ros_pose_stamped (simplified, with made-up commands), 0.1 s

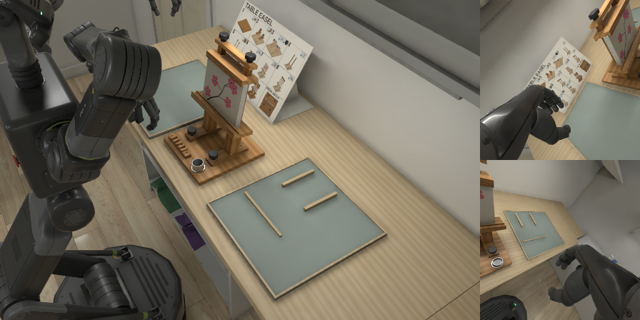R 198 -158 1192, 0 0 -100, 50 -87 0, 46, tips 15 16 124, 24 77 125, 7 78 125, -10 40 66, -22 39 60. L 496 344 1191, 0 0 -100, -87 50 0, 37, tips 15 -21 124, 21 -73 125, 4 -73 125, -12 -73 122, -27 -75 109. Base. Camera -40 -1010 1887, 37 61 -70, 85 -53 0
right_pose: {position: {x: 0.1978, y: -0.1582, z: 1.1919}, orientation: {x: 0.966, y: 0.260, z: -0.002, w: 0.000}}
right_gripper: {position: 0.0464}
right_thumb: {thumb_x: 0.0153, thumb_y: 0.0161, thumb_z: 0.1242}
right_index: {index_x: 0.0237, index_y: 0.0775, index_z: 0.1252}
right_middle: {middle_x: 0.0065, middle_y: 0.0776, middle_z: 0.1249}
right_ring: {ring_x: -0.0098, ring_y: 0.0404, ring_z: 0.0658}
right_little: {little_x: -0.0217, little_y: 0.0391, little_z: 0.0599}
left_pose: {position: {x: 0.4960, y: 0.3444, z: 1.1910}, orientation: {x: -0.500, y: 0.866, z: 0.000, w: 0.001}}
left_gripper: {position: 0.0368}
left_thumb: {thumb_x: 0.0150, thumb_y: -0.0211, thumb_z: 0.1243}
left_index: {index_x: 0.0210, index_y: -0.0729, index_z: 0.1254}
left_middle: {middle_x: 0.0037, middle_y: -0.0728, middle_z: 0.1254}
left_ring: {ring_x: -0.0120, ring_y: -0.0734, ring_z: 0.1218}
left_little: {little_x: -0.0272, little_y: -0.0752, little_z: 0.1095}
base: {forward: 0.0000, left: 0.0000, turn_left: 0.000}

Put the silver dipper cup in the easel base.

finished: true
